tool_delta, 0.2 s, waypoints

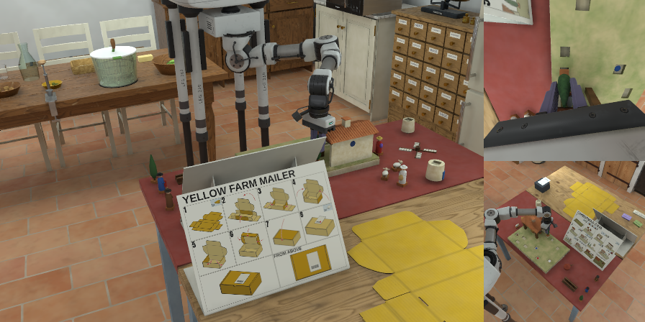R 223 735 1506, 0 100 1, -61 -1 79, 23. Base. Camera 847, -2 46 89, 100 5 0

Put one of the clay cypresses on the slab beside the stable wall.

R500500507500500500478 B500500500
